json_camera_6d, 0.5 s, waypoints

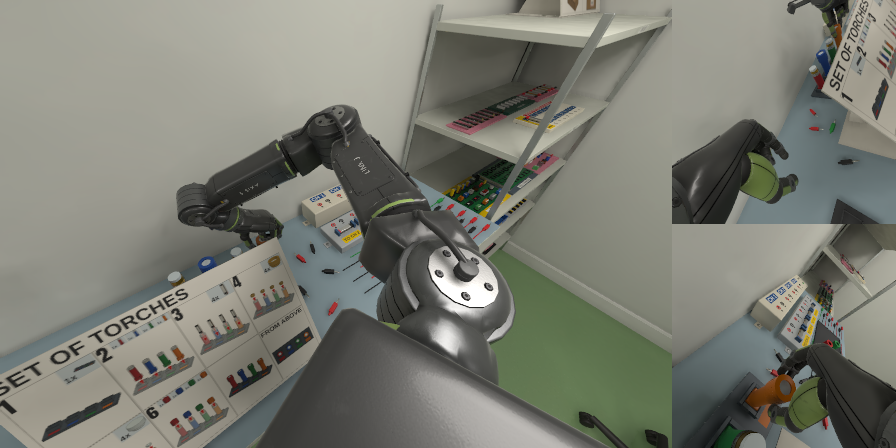R -195 48 658, 0 72 70, 75 -47 48, 42, tips 15 19 124, 24 75 125, 6 76 126, -10 41 59, -22 41 53. L -558 259 286, 0 72 70, -2 70 -72, 13, tips 15 -27 124, 15 -66 125, 7 -44 74, -10 -40 66, -21 -39 60. Base. Head -59 44. Camera 618, 0 -72 -70
{"right": {"position": [-0.195, 0.048, 0.658], "rotation": [-0.666, -0.516, 0.538, 0.746, -0.466, 0.476], "gripper": 0.042, "thumb": [0.015, 0.019, 0.124], "index": [0.024, 0.075, 0.125], "middle": [0.006, 0.076, 0.126], "ring": [-0.010, 0.041, 0.059], "little": [-0.022, 0.041, 0.053]}, "left": {"position": [-0.558, 0.259, 0.286], "rotation": [1.000, 0.012, -0.010, -0.016, 0.697, -0.717], "gripper": 0.013, "thumb": [0.015, -0.027, 0.124], "index": [0.015, -0.066, 0.125], "middle": [0.007, -0.044, 0.074], "ring": [-0.010, -0.040, 0.066], "little": [-0.021, -0.039, 0.060]}, "base": [0.000, 0.000, 0.000], "head": [-1.031, 0.769]}

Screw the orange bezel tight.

{"right": {"position": [-0.195, 0.048, 0.658], "rotation": [-0.667, -0.516, 0.537, 0.745, -0.467, 0.477], "gripper": 0.032, "thumb": [0.015, 0.024, 0.124], "index": [0.024, 0.070, 0.125], "middle": [0.006, 0.071, 0.126], "ring": [-0.010, 0.040, 0.066], "little": [-0.021, 0.039, 0.060]}, "left": {"position": [-0.558, 0.259, 0.286], "rotation": [1.000, 0.012, -0.010, -0.015, 0.697, -0.717], "gripper": 0.012, "thumb": [0.016, -0.027, 0.124], "index": [0.015, -0.066, 0.125], "middle": [0.007, -0.044, 0.074], "ring": [-0.010, -0.040, 0.066], "little": [-0.021, -0.039, 0.060]}, "base": [0.000, 0.000, 0.001], "head": [-1.016, 0.769]}
